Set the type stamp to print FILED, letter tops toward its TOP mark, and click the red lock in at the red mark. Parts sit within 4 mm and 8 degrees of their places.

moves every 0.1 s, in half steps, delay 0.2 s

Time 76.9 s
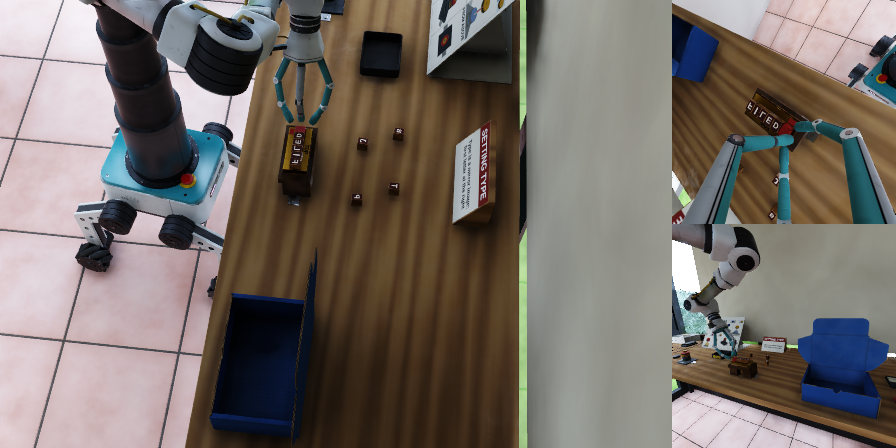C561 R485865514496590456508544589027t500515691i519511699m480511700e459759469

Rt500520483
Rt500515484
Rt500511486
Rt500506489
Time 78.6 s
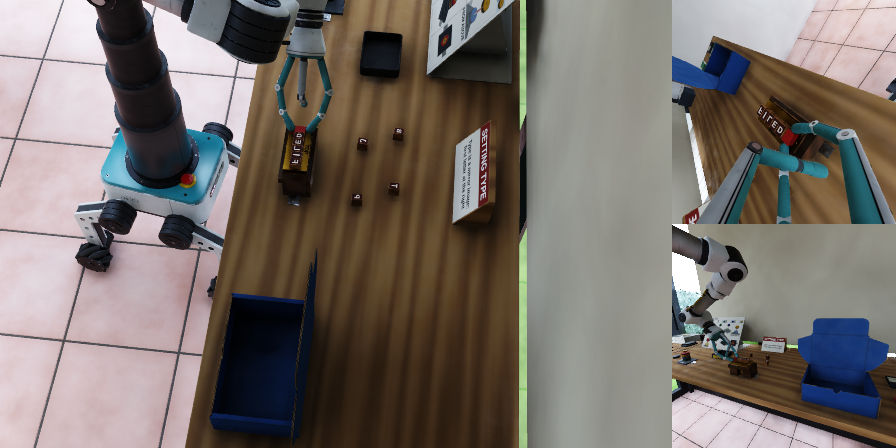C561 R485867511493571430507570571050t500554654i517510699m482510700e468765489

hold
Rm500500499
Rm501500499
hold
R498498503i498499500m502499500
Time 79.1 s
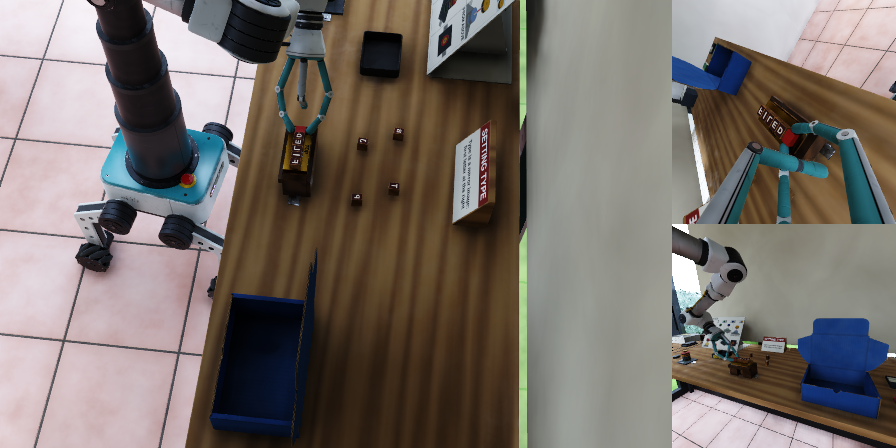C561 R485867511493571430507571570050t500554654i517510699m483510700e468765489

hold
hold
Ri497499500m502499501
Ri496499500m503498501
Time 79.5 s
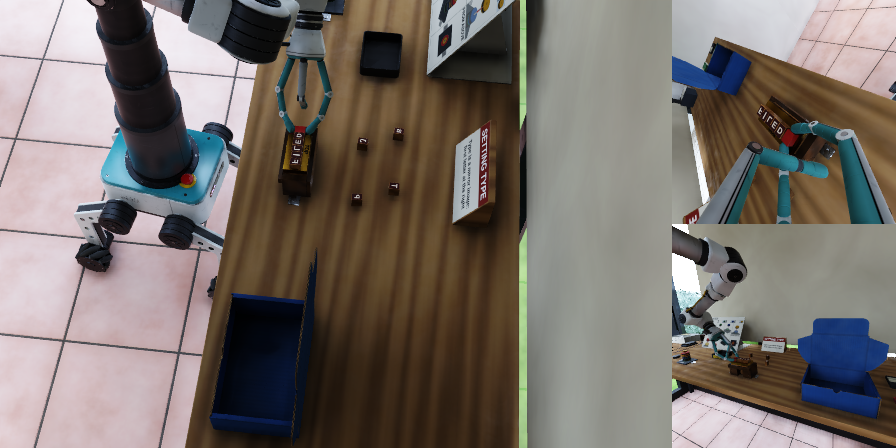C561 R485868511493571430507571570048t500554654i517509700m484509699e468765489

Ri495498499m505498500
Ri495498499m506498499
Ri494499498m506499497
Rm507500496
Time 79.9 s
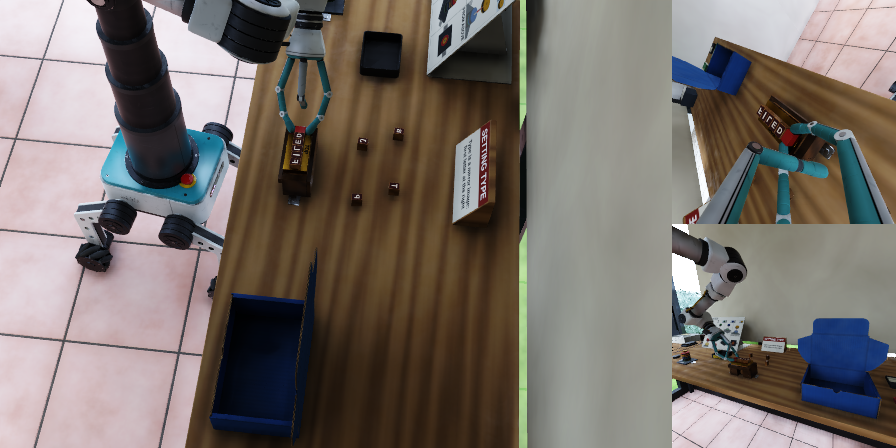C561 R485867511493571430507571570047t500554654i516509700m484508701e468765489

hold
hold
hold
R499496502
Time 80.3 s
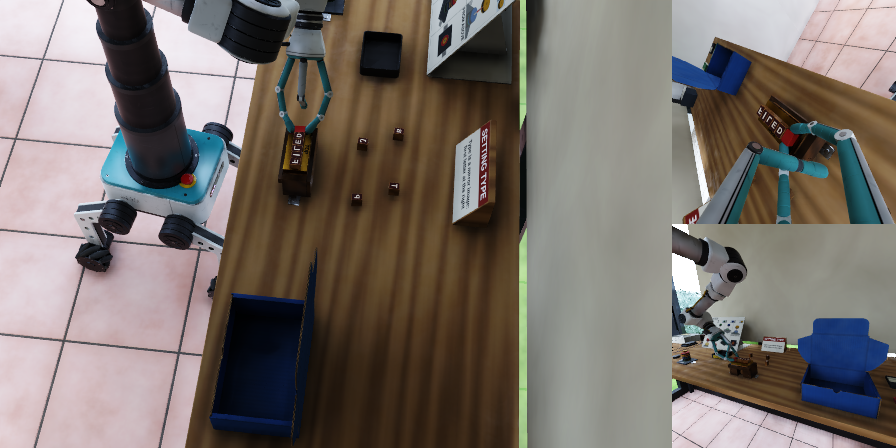C561 R485868511493571430507571570047t500554654i516508700m485509699e468765489

R499492502
R499490504
R499490504
hold
hold
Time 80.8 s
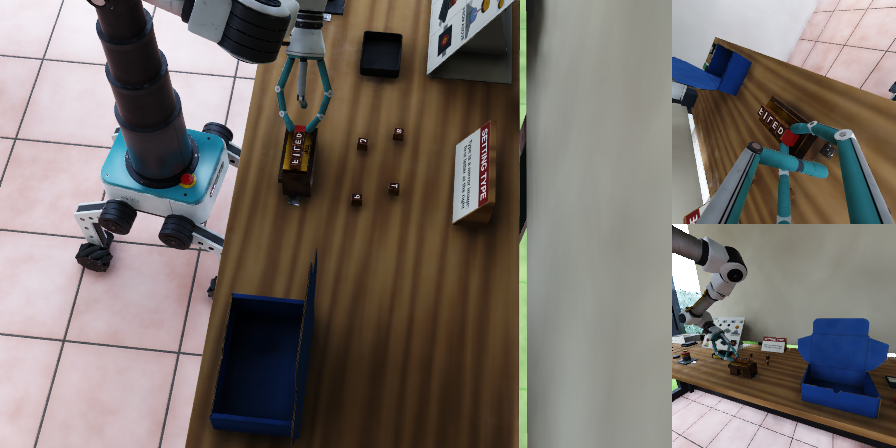C561 R485867511493571430507571570047t500554654i516509700m485509698e468765489

hold
R499492502
R498488503
R499480504
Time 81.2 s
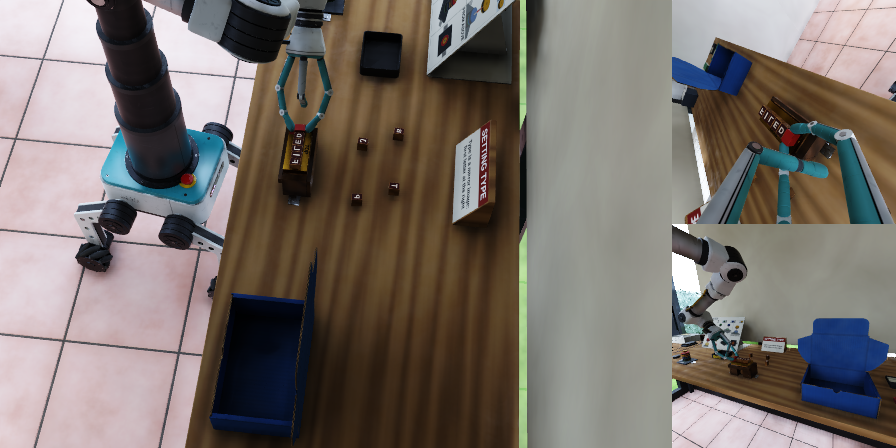C561 R485866511493571430507571570047t500554654i516508700m485509698e468765489

R499474509500500497500
R495474516504506488500
R487480528509512474500
R479492542519520457500
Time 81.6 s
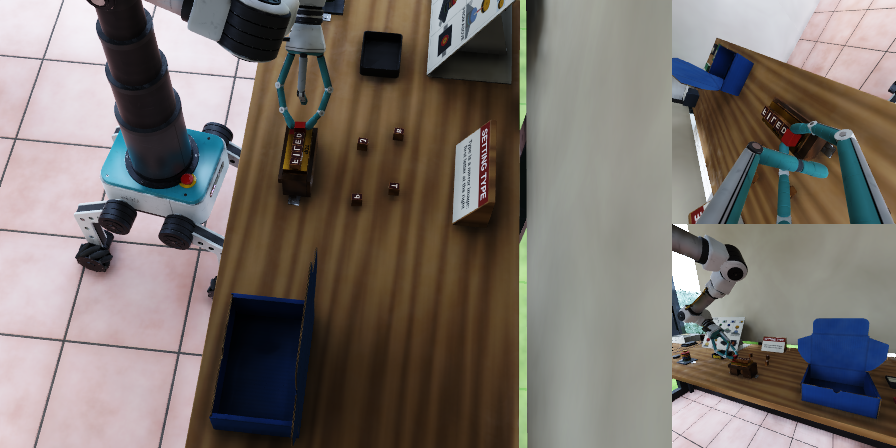C561 R485864512493571430507571570047t500554654i516509700m485509698e468763488

R474504555527528443500
R470514568534534433500
R467524572539540430500
R467528575544542430500
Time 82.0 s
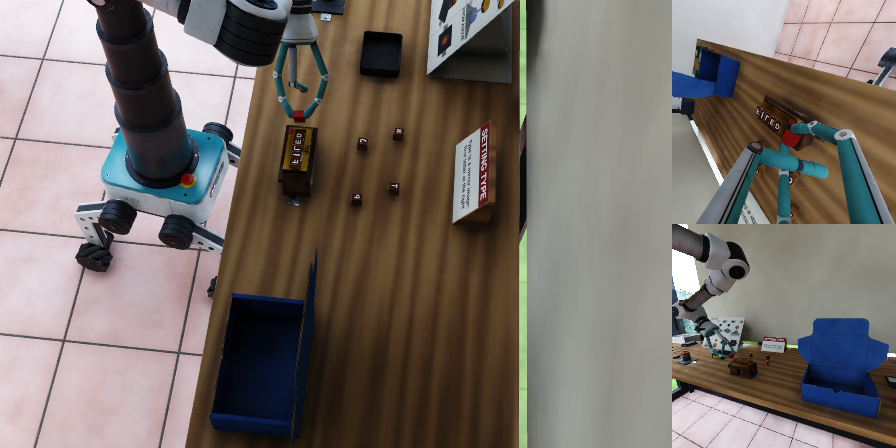C561 R483862518503577437529560575047t500554654i516509700m485509698e467763484

R466534574548544431500
R467536575551544433500e464580478
R467540575556544437500e457588481
R467542575558544441500e450596483
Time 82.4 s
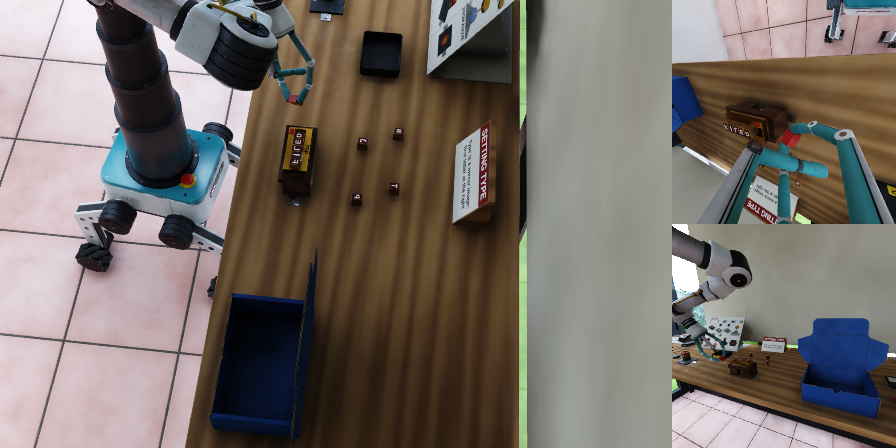C561 R479868531524586454564521574047t500554654i516509700m485509698e462773480

R467544575561544443500e441604486
R467546575565542446500e422616485
R467548575568540448500e384640479
R469550569566536454500e353646474
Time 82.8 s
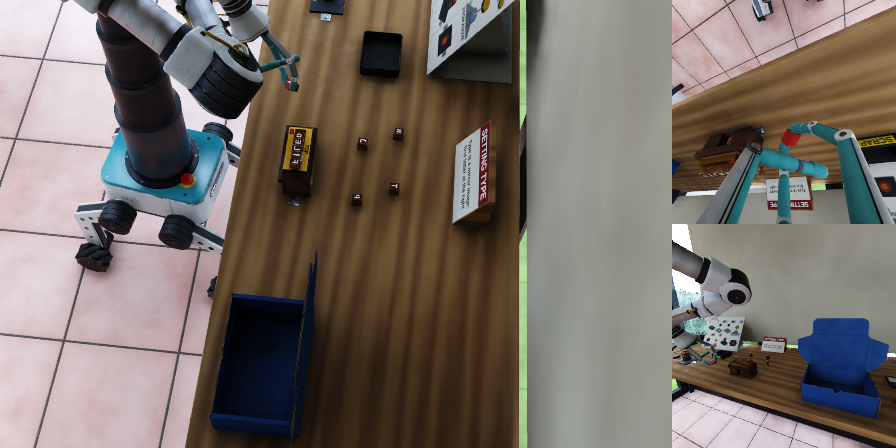C561 R475875545545585474581473552047t500554654i516509700m485509698e455789478

R472548559560530462500e354626480
R480542545547522470500
R486534532533514479500
R496526519519508487500
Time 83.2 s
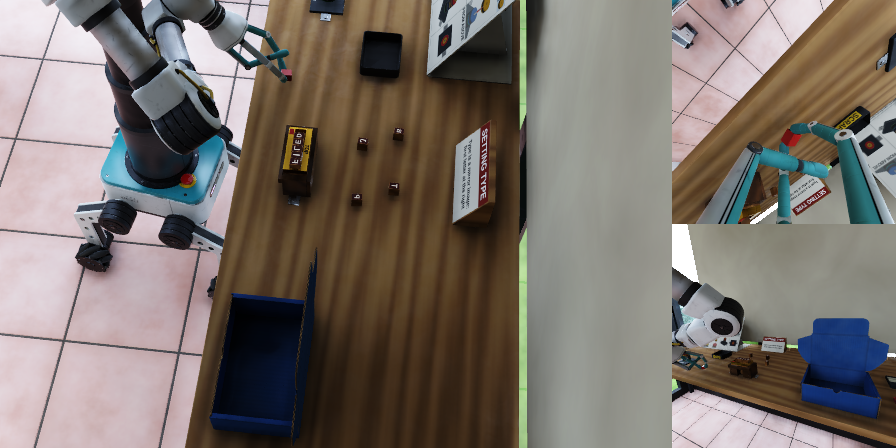C561 R471883558563577493577438516047t500554654i516509700m485509698e434813475

R497520510
R499512504
R499508502
hold
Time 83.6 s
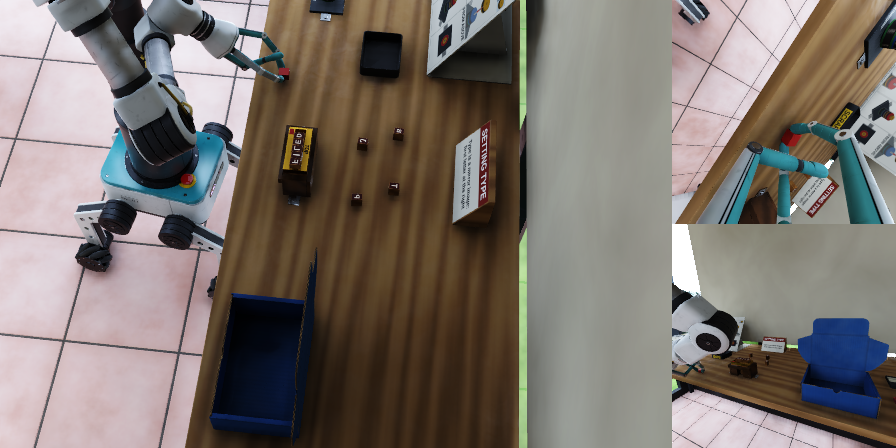C561 R470888563570571500571430501047t500554654i516509700m485509698e425819475

hold
hold
hold
Ri510505500m487507500
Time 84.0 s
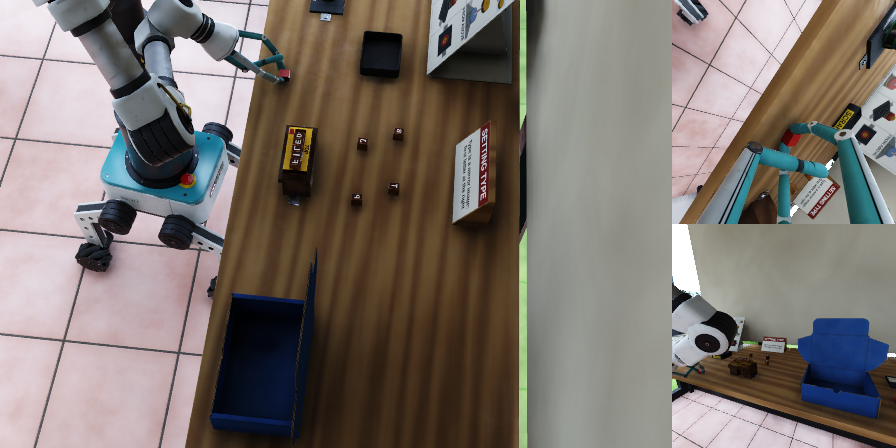C561 R470890563570571500571430501047t500554654i516509700m485509698e425820475

Ri514508500m487508499
Ri515508500m486507499
Ri503502500m497501501
Ri495498500m503498502
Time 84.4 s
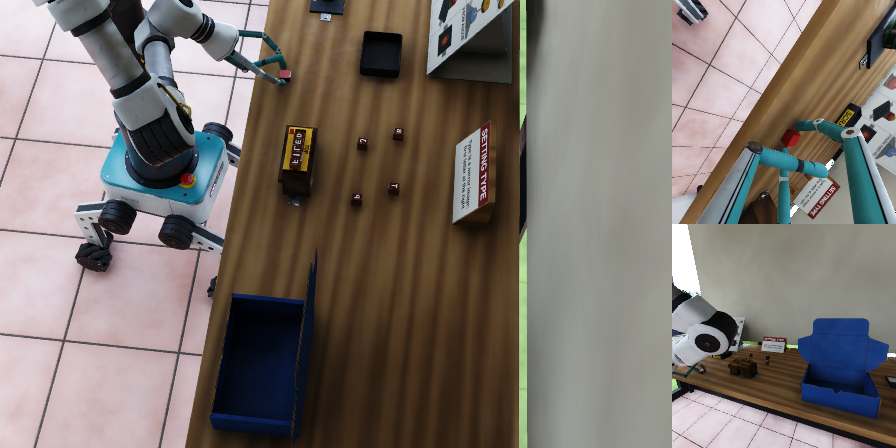C561 R470890563570571500571430501064t500554654i527515700m474515698e425820475

Rm506497501
Ri496498500
Rm502499500
hold
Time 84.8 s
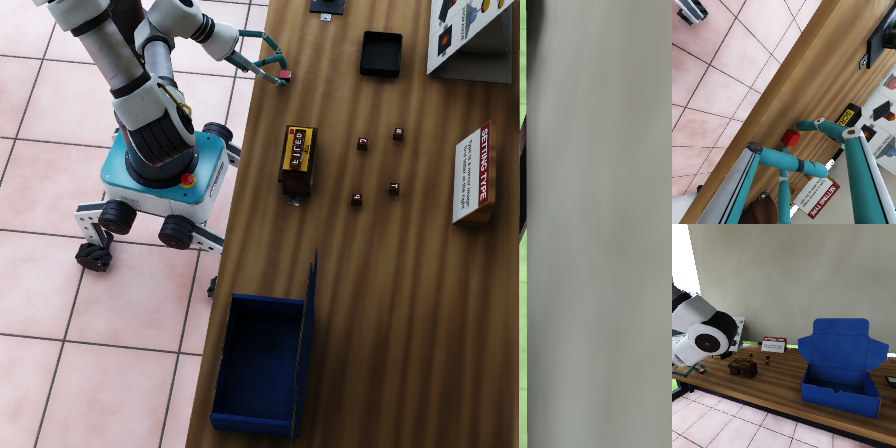C561 R470890563570571500571430501061t500554654i524514700m475514699e425820475

hold
R500488503491490506500
R505478504481480513500
R510470503471466523500e558452493
R515470503463454530500e575434493
R515472503460444535500e586418494
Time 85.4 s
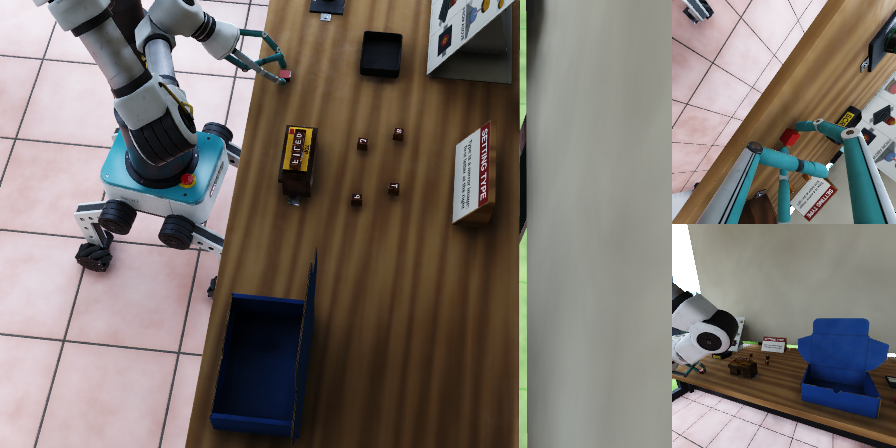C561 R470888563568573500573432507059t500554654i523513700m477513699e427818475

R515474503457438538500e588410498
R516476502459434539500e586402498
R516476502463430540500e582394503
R516478502469428539500e576388504
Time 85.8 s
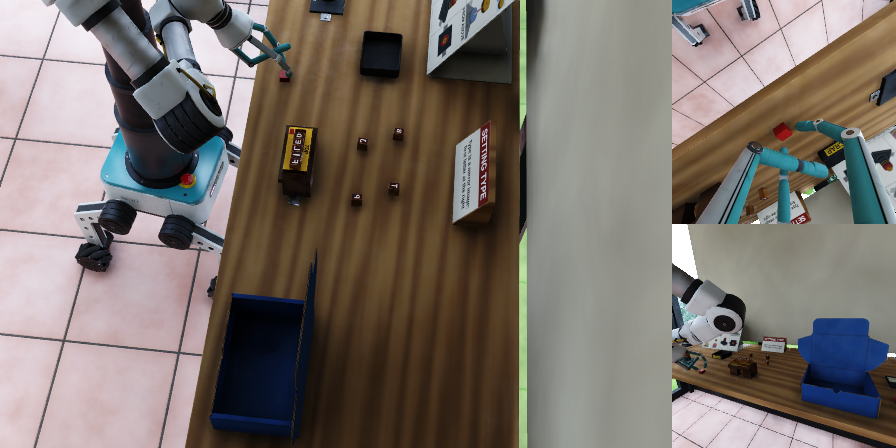C561 R472885563553585501576452544059t500554654i523513700m477513699e440806474

R516480502472428539500
R518482503476426539500
R519484501480424540500
R519484501485424541500
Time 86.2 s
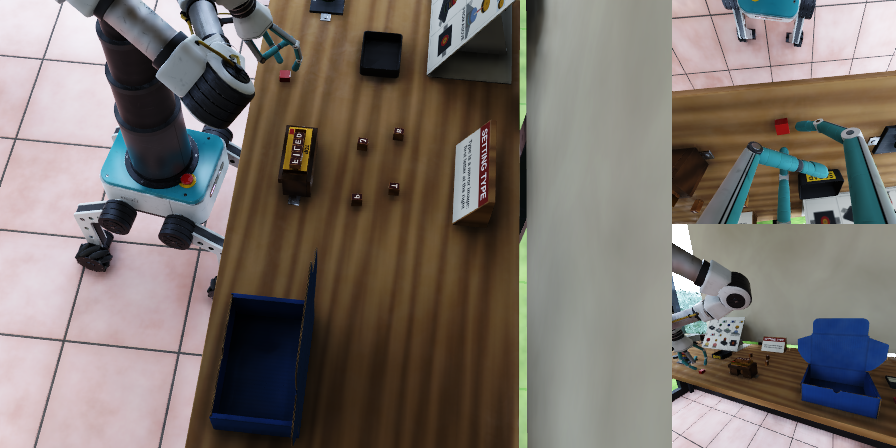C561 R473882563533594500557480580059t500554654i523513700m477513699e454788476

R517486500490424540500
R516486502493422540500
R518488503499422539500
R518490503503422540500
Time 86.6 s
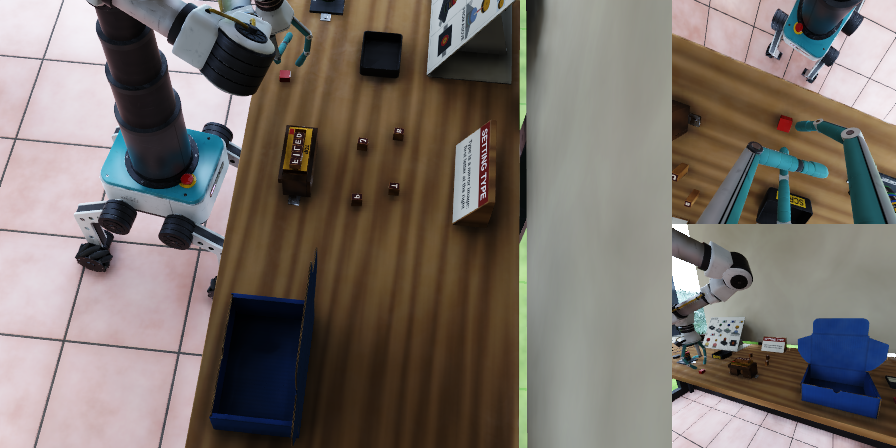C561 R475880563510600500518498598059t500554654i523513700m477513699e463771480

R518492503508422540500
R516492502513422539500
R518492503518422540500
R516494502523424539500
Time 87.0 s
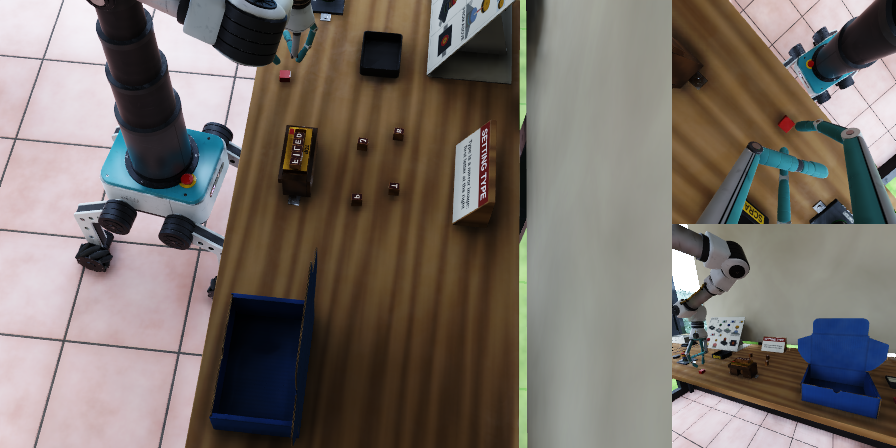C561 R477879563487599499473497596059t500554654i523513700m477513699e468761486

R515498503526424539500
R515500503532426538500
R515502503534428538500
R516504502539432538500e506556559
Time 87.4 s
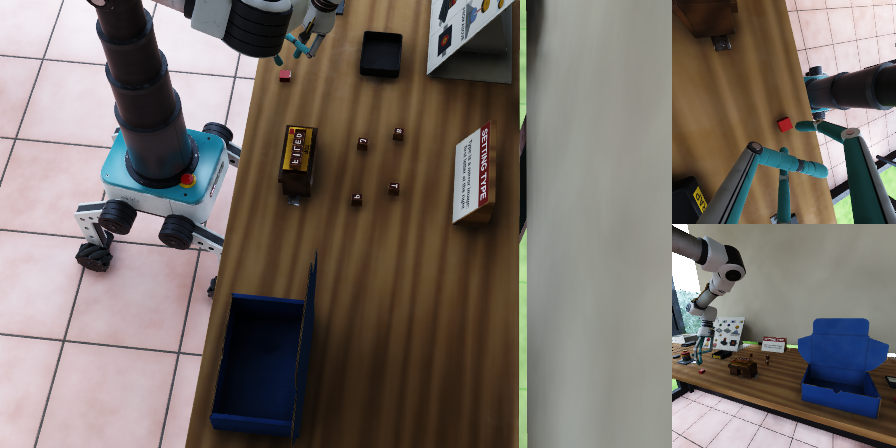C561 R479878563464593500437475573059t500554654i523513700m477513699e470764491

R516508502542434538500
R515512503541440535500
R512516504539448531500
R508520503532462524500
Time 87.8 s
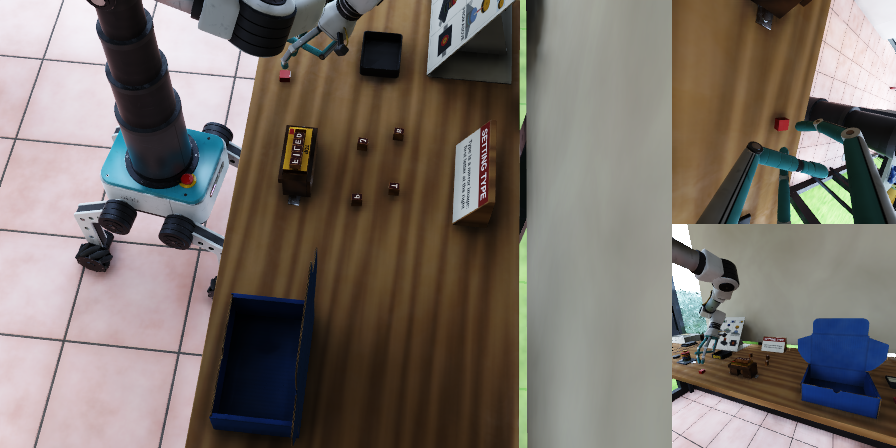C561 R481878563443582500423447535059t500554654i523513700m477513699e470774501

R504522501524474515500
R500516500514486508500
hold
hold
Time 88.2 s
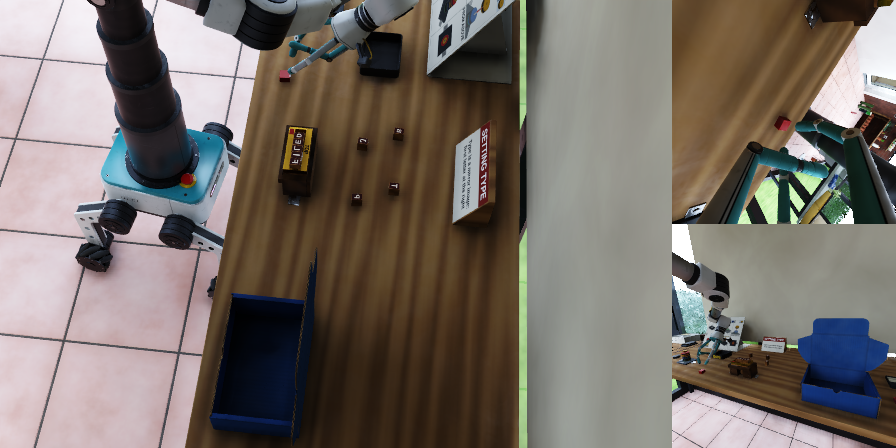C561 R482880563430572500428430503059t500554654i523513700m477513699e469783512

hold
hold
R493512500498502499500
R487526498
R482536497497504500500
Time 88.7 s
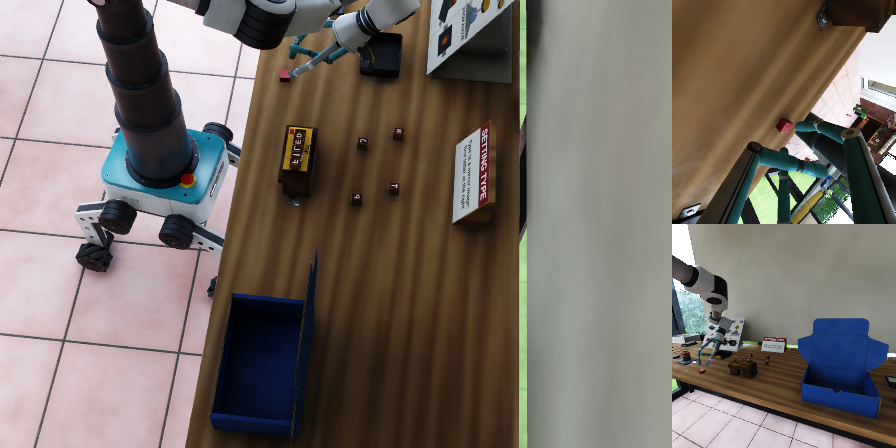C561 R482882563429571500429429499059t500554654i523513700m477513699e469785514

R484536498e493518510
R486530502
R490520503
R493510502
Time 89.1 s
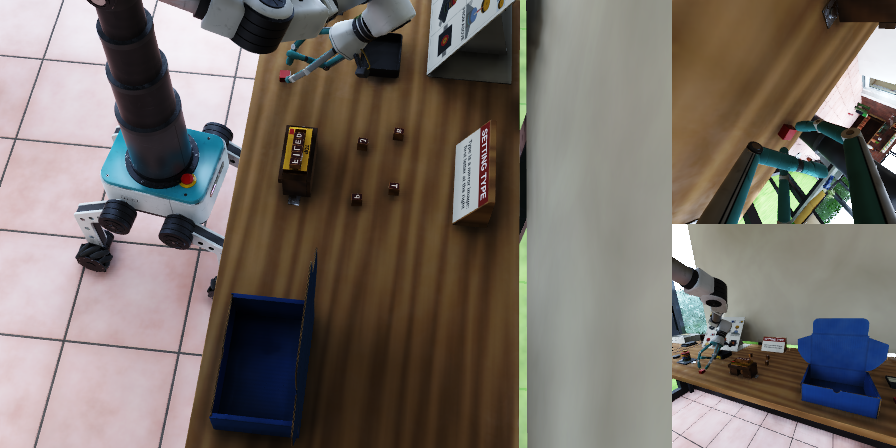C561 R479887562429571501429429501059t500554654i523513700m477513699e468788514

hold
hold
hold
Ri492496500m508495500
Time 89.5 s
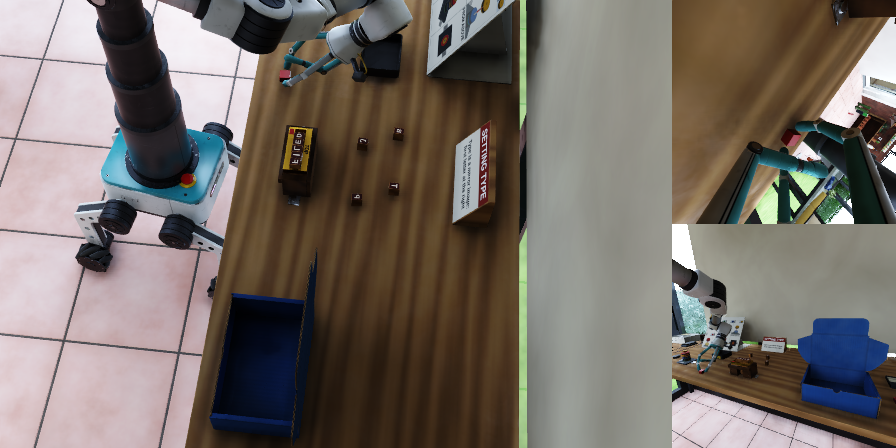C561 R478890562429571500429429501059t500554654i523513700m477513699e467789514

hold
hold
Rm502499500
Ri498498499m503499500
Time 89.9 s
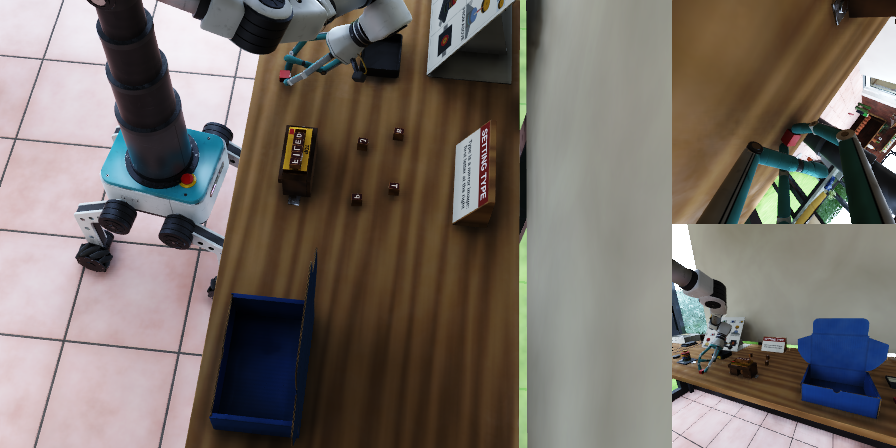C561 R478890562429571500429429501049t500554654i517510700m483509699e467789514

Ri497498499m504499500
Ri495497499m505499500
Rm505499500
Ri494498499m505499499
Ri493498499m506499498
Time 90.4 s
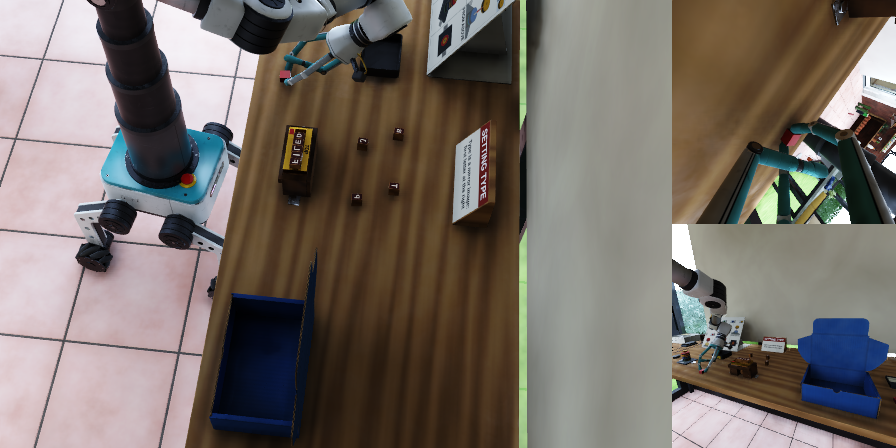C561 R478890562429571500429429501047t500554654i516509700m484509700e467789514

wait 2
R499480494491504496500
R500458483479510492500
R502440464459520485500
R502434450442530477500e521416448
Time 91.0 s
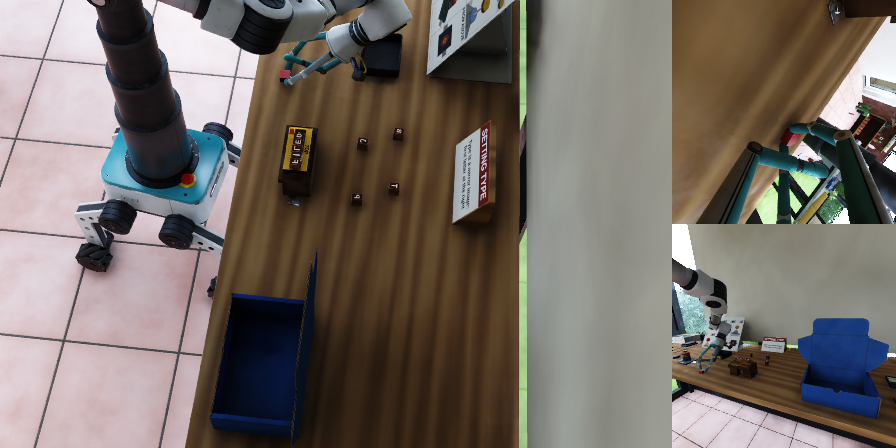C561 R478888562430572499428430504047t500554654i516508700m484509700e468788514

R502434440431538469500
R503438435426542466500
R501444434427544461500
R502450432429546458500e512414484
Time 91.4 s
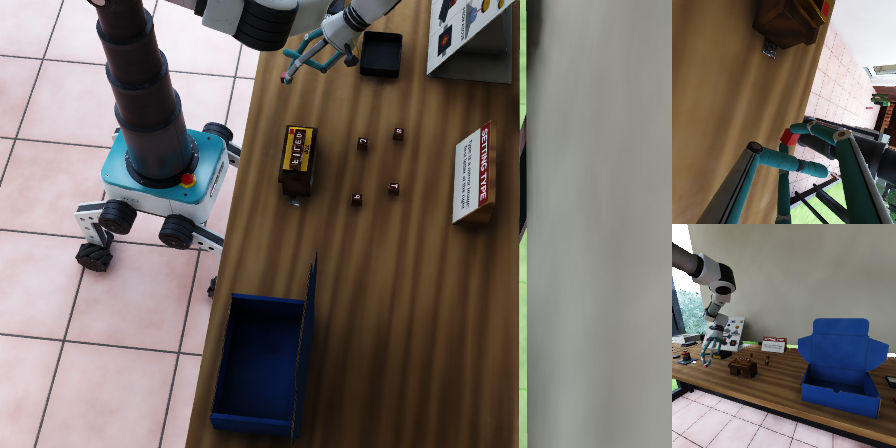C561 R480879553438578488424444533047t500554654i515508700m484509700e471775504

R502452432430546454500
R504456431432548450500
R504458431435546447500
R504462431437546444500
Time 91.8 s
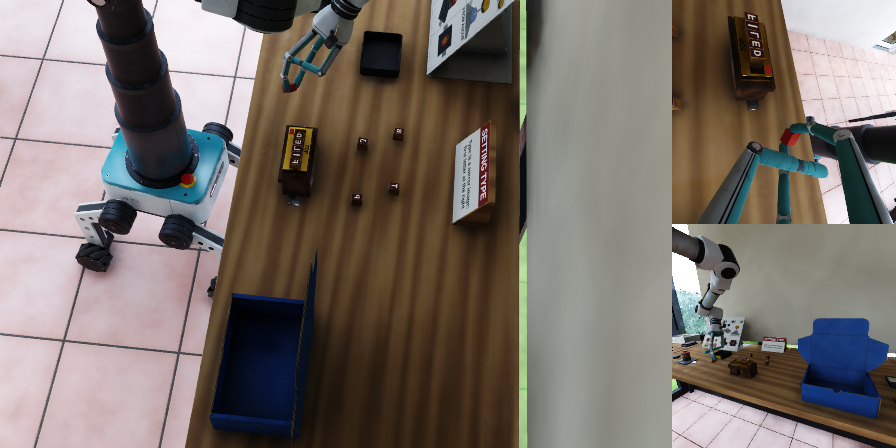C561 R482870538455582466430491571047t500554654i515508700m484509700e473760500

R502464432440546439500
R501468434443544439500e499472494
R503474438450540439500e498482493
R501482444457534444500
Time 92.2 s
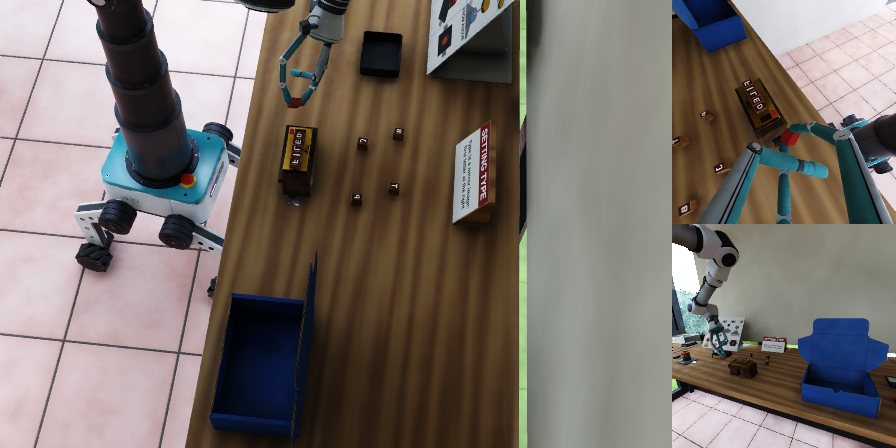C561 R484864525470579446458540581047t500554654i515508700m484509700e473749500

R502488457466526455500
R501496471476518468500
R501500486487510481500
hold
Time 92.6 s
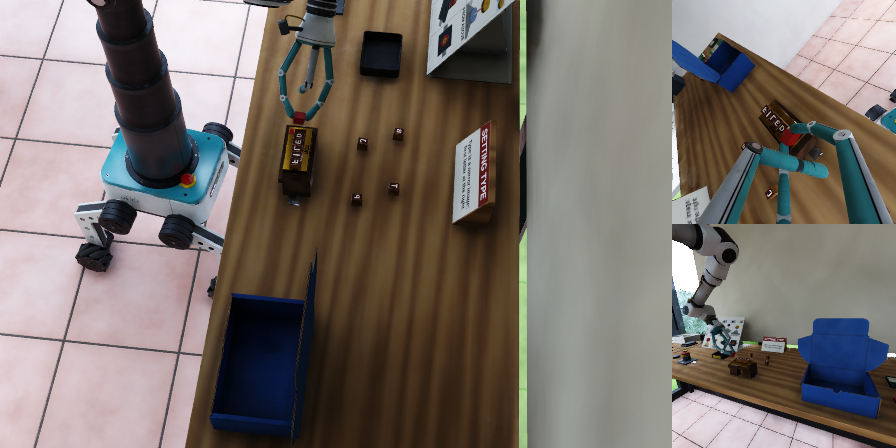C561 R485860514482572432490567574047t500554654i515508700m484509700e473746500

hold
hold
hold
R497506500501504498500
R497514498502508497500
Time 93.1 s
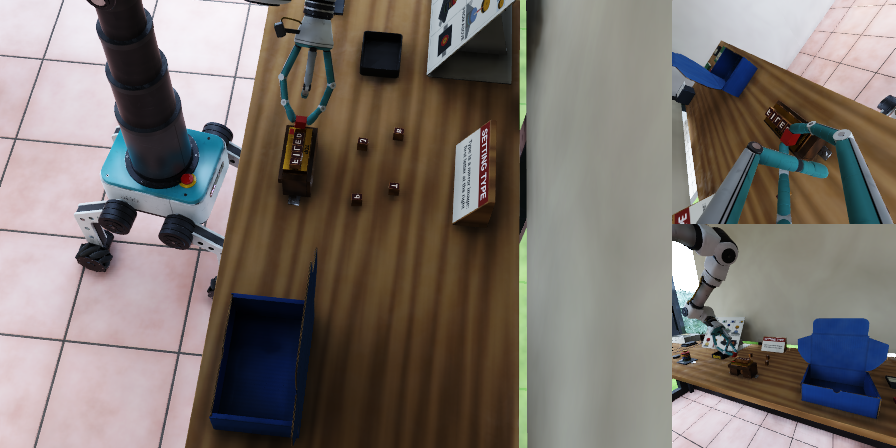C561 R485860513485570430496570571047t500554654i515508700m484509700e474746501

R497518498
R498516496e496526485
R497510498500502500500e494530478
R497506498e494532478
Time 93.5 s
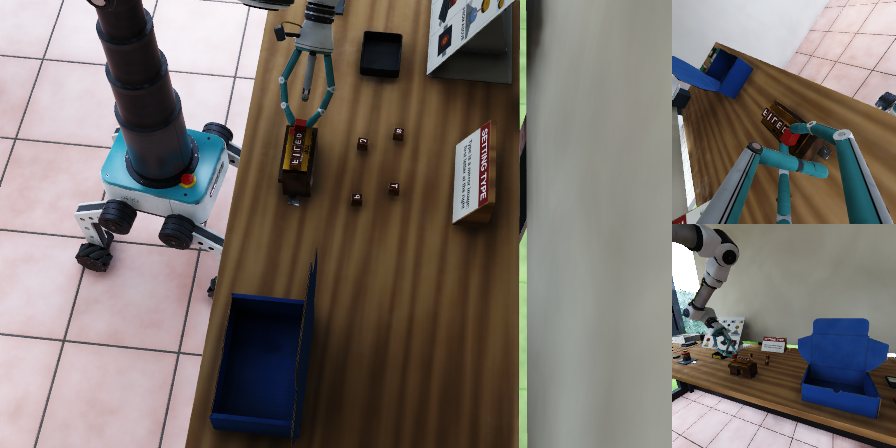C561 R485863512483571432500569572047t500554654i515508700m484509700e473747500

R498504499
R500504500
R500504503
R500502503498500499500
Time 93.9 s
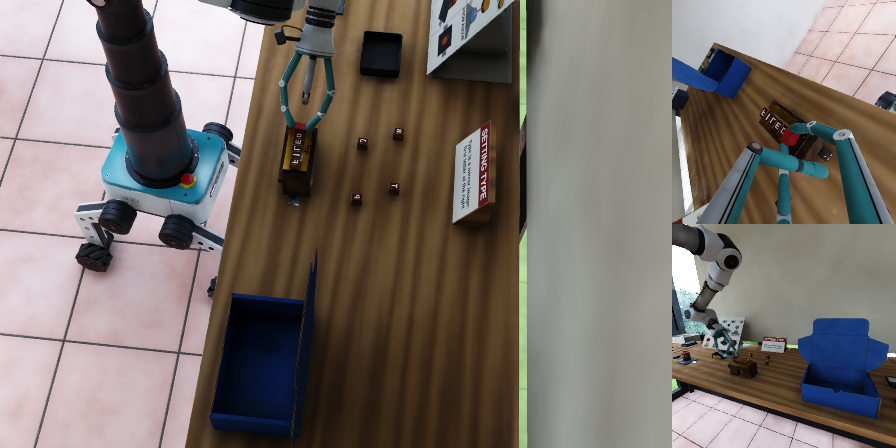C561 R485865511483571432500569572047t500554654i515508700m484509700e472752497

R500502503498500496500
R502500501499500494500
R499500502498500489500
R496500502499500484500
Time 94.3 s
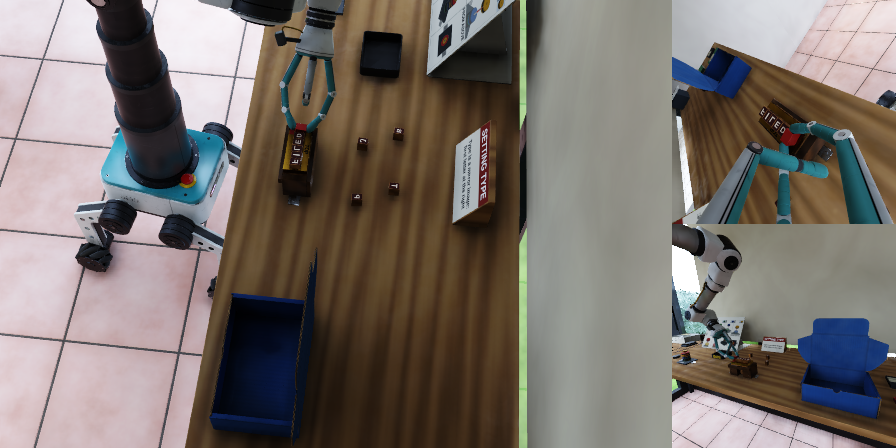C561 R485865511483571431501570572047t500554654i515508700m484509700e473753497

R490502503499500482500
R490502503499500482500
R490504503499500484500
R492504504498500486500
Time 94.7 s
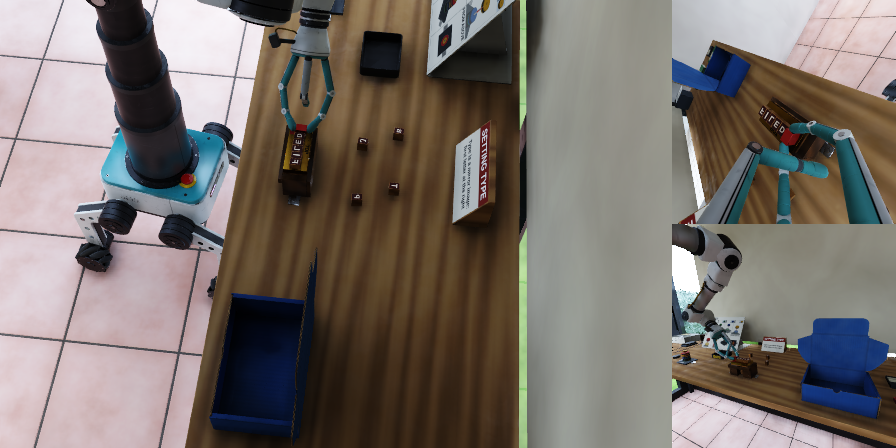C561 R485866511490572431507570571047t500554654i516507700m484509700e472752496

hold
R495500504
hold
hold
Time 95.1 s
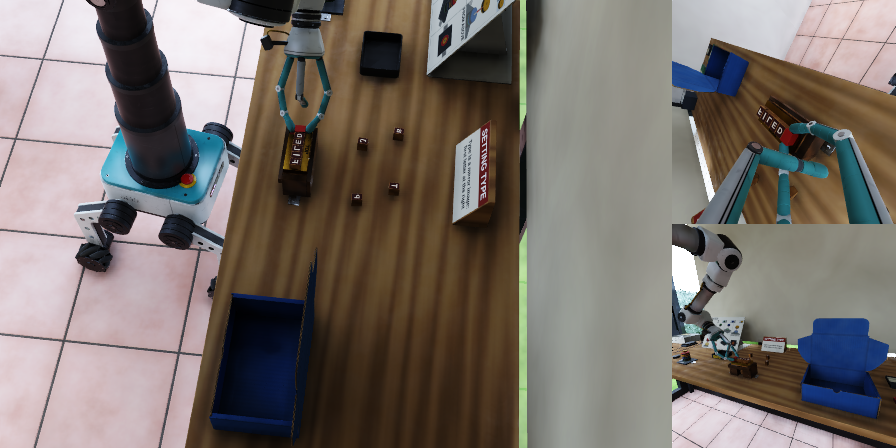C561 R485867511495572430512570571046t500554654i515507700m484509700e472752496

hold
Ri507504500m496502500
Ri511506500m495503500
Ri513507500m494504500
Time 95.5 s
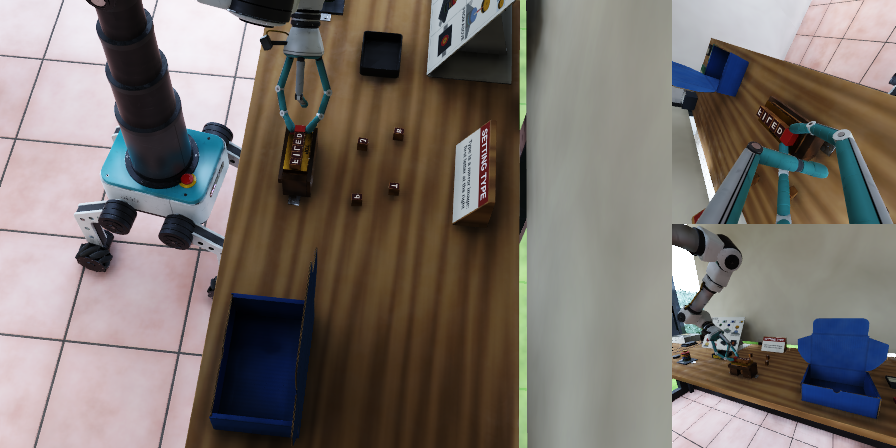C561 R484867511495572430512570571047t500554654i515508700m484509700e472752496

Ri502501500m498501500
Ri495499500m502499500
Ri489497500
hold
